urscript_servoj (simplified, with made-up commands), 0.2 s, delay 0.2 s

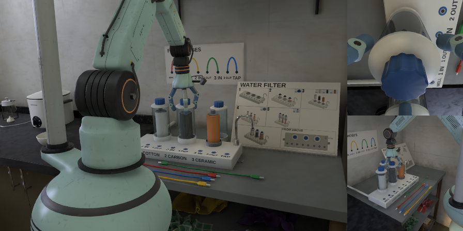R joints -26 33 93 -4 49 -140, 486 229 194, 1 -1 -100, -98 20 -1, 84, tips 0 -50 146, 43 25 147, -43 25 146. Torso joints 318. Base. Camera -372 -605 495, 66 70 -27, 71 -70 -6
servoj([-0.4466, 0.5834, 1.6305, -0.0613, 0.8599, -2.4496])
rq_move(104)
set_thumb([0.000, -0.050, 0.146])
set_index([0.043, 0.025, 0.147])
set_middle([-0.043, 0.025, 0.146])
set_torso([0.318])
set_base([0.000, 0.000, 0.0000])

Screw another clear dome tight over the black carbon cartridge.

servoj([-0.4457, 0.5836, 1.6303, -0.0587, 0.8597, -2.4497])
rq_move(138)
set_thumb([0.000, -0.038, 0.146])
set_index([0.033, 0.019, 0.147])
set_middle([-0.033, 0.019, 0.146])
set_base([0.000, 0.000, 0.0003])
